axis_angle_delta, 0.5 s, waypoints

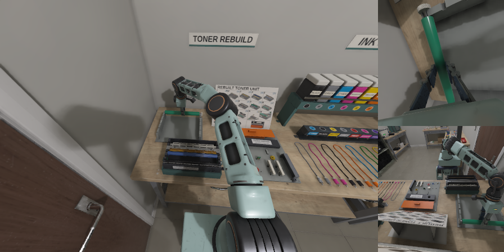R 753 246 964, 31 -1 -95, -95 0 -31, 29. Base. Camera 2 142 1562, 71 6 -70, 8 -100 0

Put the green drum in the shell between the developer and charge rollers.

position: -2.8 -0.6 4.1; rotation: 0.72 0.65 0.25 0.5; gripper: 2.5
base: 0.0 0.0 0.0
